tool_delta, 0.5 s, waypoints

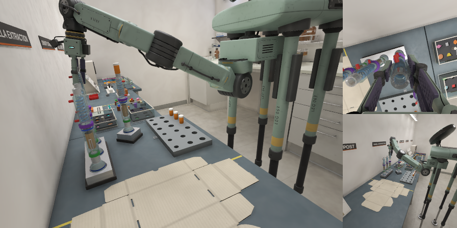R -378 92 698, -21 98 -3, -15 0 99, 33. Base. Camera 1200, -3 36 93, 100 8 0

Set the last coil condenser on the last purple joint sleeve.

R497498517500500500496 B500500500
